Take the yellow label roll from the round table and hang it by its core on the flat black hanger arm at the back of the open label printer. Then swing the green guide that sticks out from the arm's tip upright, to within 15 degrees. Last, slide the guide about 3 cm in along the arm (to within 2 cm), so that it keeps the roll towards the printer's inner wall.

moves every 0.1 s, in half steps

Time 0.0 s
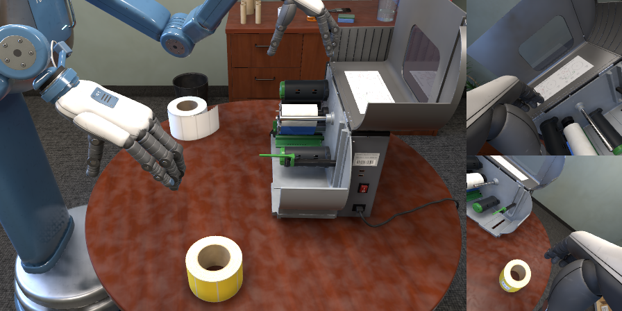C537 R449619401500600500600500493136t521485675i530648677m506649678r482650673l460647646e328604356 L545612522500600501400500506136t521515675i530352677m506351678r482350673l460353646e451621584

R497498503 L497498503
Rt500498500i500503499m500501500
Rt500488495i500515492m500508495r500504498l500501499
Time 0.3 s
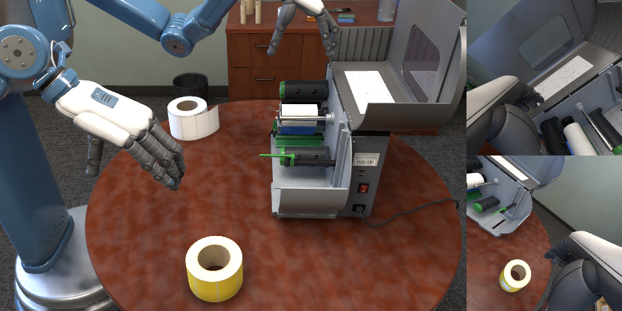C537 R449619401500600500600500493136t521484675i530649677m506649678r482650673l460647646e328604356 L545612522500600501400500506136t521515675i530352677m506351678r482350673l460353646e451621584

Rt499477488i500527483m500520487r500509494l499508495
Rt502470480i500530475m500532477r500522485l498520485
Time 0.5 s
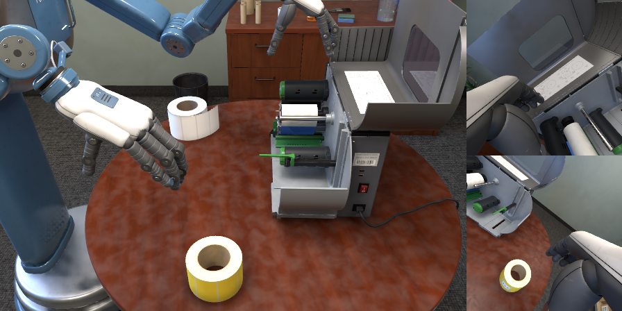C537 R449619401500600500600500493136t521472670i530663671m506658672r482654670l460647646e328604356 L545612522500600501400500506136t521515675i530352677m506351678r482350673l460353646e451621584

R498496501t500476481i500521479m500526477r500529477l496529474
Rt499485485i500510488r500521482
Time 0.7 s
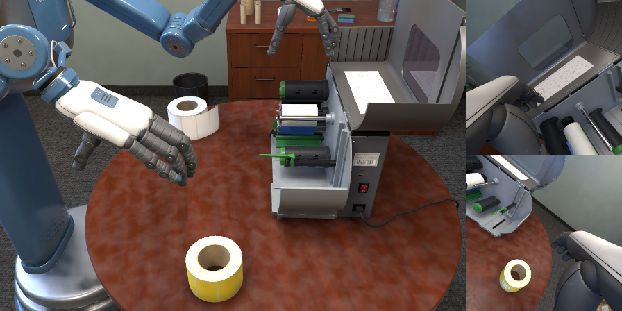C537 R449619401500600500600500493136t522457660i530680653m505680656r482672657l458666632e328604356 L545612522500600501400500506136t521515675i530352677m506351678r482350673l460353646e451621584

Rt499490490i500504494m500505493r500509490
Rt500497496r500506493l499505494
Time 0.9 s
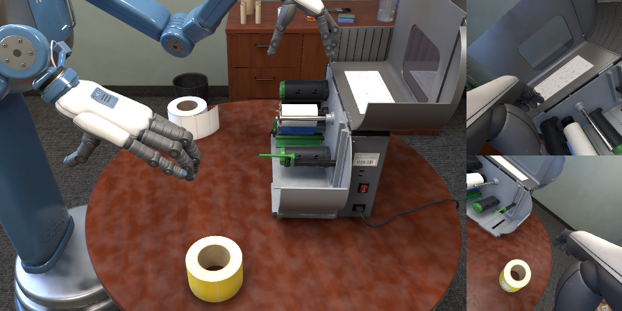C537 R449619401500600500600500493136t521448650i530683650m505684649r482681648l457673624e328604356 L545612522500600501400500506136t521515675i530352677m506351678r482350673l460353646e451621584

Rt500500499i500499500m500500501r500502498l499504495
R499502504500498500500t500504502i500494506m500496505r500496505l502494507
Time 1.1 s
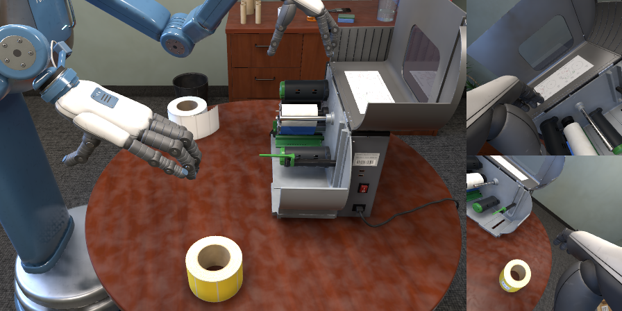C537 R449619401500600500600500493136t521447649i530684648m505685649r482684645l457675622e328604356 L545612522500600501400500506136t521515675i530352677m506351678r482350673l460353646e451621584

R503508503498494499500t500508505i500491510m500492508r500490510l503489511
R511520503497488497500t500509509i500489511m500490510r500488511l502488512
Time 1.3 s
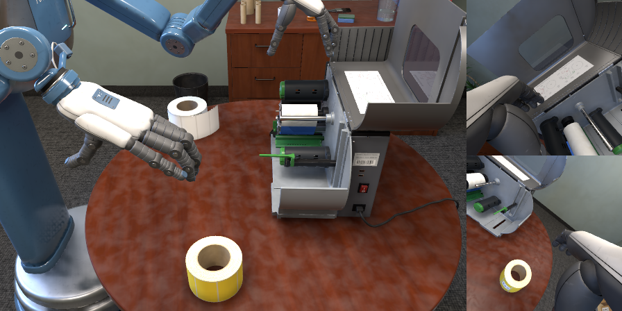C537 R450620401500600500600500495136t521451652i530679654m505681654r482678651l459667631e328604356 L545612522500600501400500506136t521515675i530352677m506351678r482350673l460353646e451621584

R518532506495480497500t500511510i500489510m500489510r500489510l501491508
R524544506495474495500t500511509i500489509m500489509r500489509l500494505
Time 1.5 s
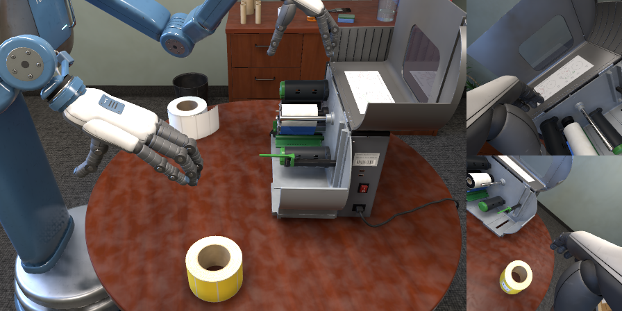C537 R451622401501600499600499500136t521456657i530673659m505676659r482673656l460661636e328604356 L545612522500600501400500506136t521515675i530352677m506351678r482350673l460353646e451621584

R530552504494470493500t500511507i500489509m500489509r500489509l500494505
R533558506494466493500t500508505i500489508m500489508r500489508l500495504
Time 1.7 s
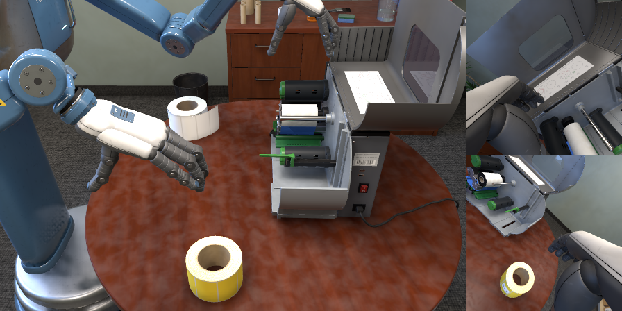C537 R456629401502600496599498514136t521465664i530665667m506667666r482664664l460656640e328604356 L545612522500600501400500506136t521515675i530352677m506351678r482350673l460353646e451621584

R533560506492466494500t500506504i500495504m500489508r500496503
R533560506494466491500i500495503m500495503r500496503
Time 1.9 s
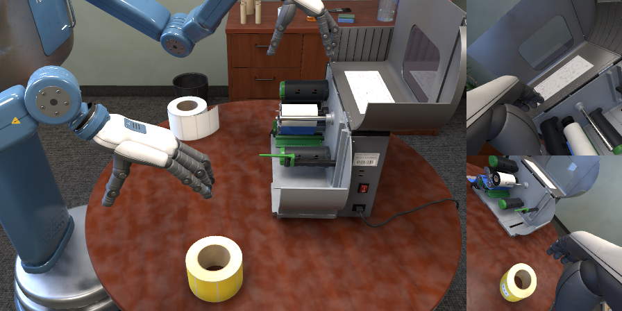C537 R459634401504600494597498524136t521469666i530659671m506661671r482659668l460654642e329603355 L545612522500600501400500506136t521515675i530352677m506351678r482350673l460353646e451621584

R533560506494466491500t500503502i500496503m500496503
R533560506494466493500t500505503i500496502
